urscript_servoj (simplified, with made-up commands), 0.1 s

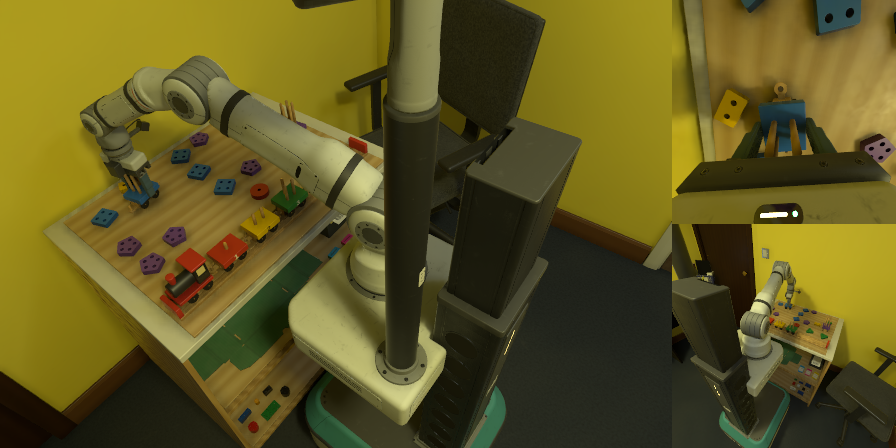R joints -12 60 59 0 61 88, 752 144 814, 0 0 -100, -97 -23 0, 59. Torso joints 444. Base. Camera -268 459 1620, 47 -48 -74, -77 -63 -9
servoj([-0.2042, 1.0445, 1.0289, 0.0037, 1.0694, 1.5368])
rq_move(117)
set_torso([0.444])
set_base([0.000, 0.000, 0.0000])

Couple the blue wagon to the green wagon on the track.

servoj([-0.2041, 1.0465, 1.0259, 0.0038, 1.0709, 1.5359])
rq_move(140)
set_base([0.000, 0.000, -0.0002])
